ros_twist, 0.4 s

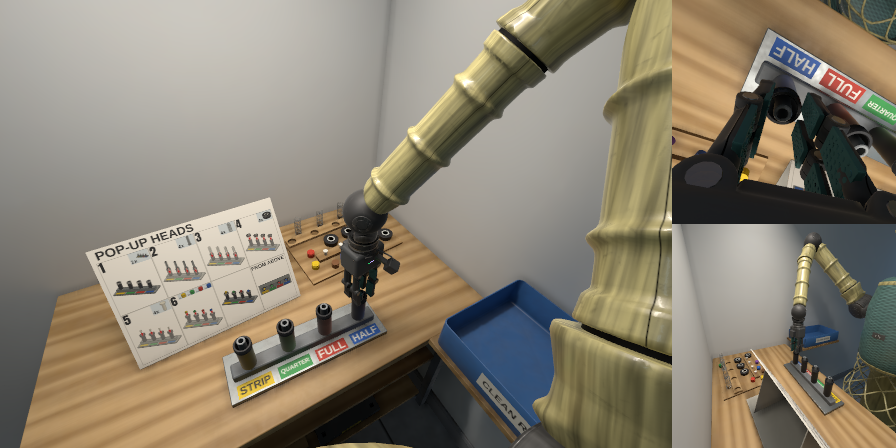R 527 -256 147, 0 0 -100, -27 96 0, 30. Base. Camera 130 -33 712, 72 -30 -63, -38 -93 0

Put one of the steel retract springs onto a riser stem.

twist: {linear: {x: 0.060, y: 0.005, z: 0.112}, angular: {x: 0.01, y: 0.00, z: -0.07}}
gripper: {position: 0.030}
cmd_vel: {linear: {x: 0.000, y: 0.000}, angular: {z: 0.000}}
